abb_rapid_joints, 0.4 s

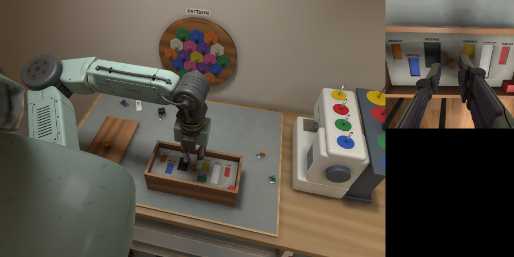R joints -39 100 75 132 -107 -93 83, 523 -168 124, 1 -1 -100, 2 -100 1, 26. Torso joints 606. Base. Camera 70 -277 788, 64 15 -76, 23 -97 0
MoveAbsJ [-38.7,100.1,75.3,132.4,-106.9,-93.4,83.2], vmax, fine, tool0;
g_MoveTo 25.9;
Set_torso [605.6];
Set_base [0.0,0.0,0.0];

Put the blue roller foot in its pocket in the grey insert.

MoveAbsJ [-47.5,99.2,73.8,128.5,-106.9,-96.2,84.6], vmax, fine, tool0;
Set_base [-0.1,-0.1,0.0];
